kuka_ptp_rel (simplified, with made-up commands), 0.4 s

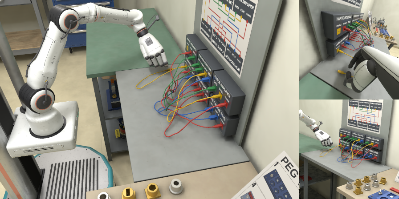R joints -38 30 82 -71 89 116, 684 258 46, 39 6 -92, 15 -99 0, 4, tips 24 48 154, 25 85 157, 9 62 105, -14 57 94, -31 55 84. Torso joints 320. Base. Camera 428 -953 775, 11 78 -62, 99 -16 -3

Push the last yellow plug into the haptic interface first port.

PTP_REL {A1 1.30, A2 5.04, A3 -4.52, A4 0.37, A5 -1.42, A6 0.25}
GRIP(4.2)
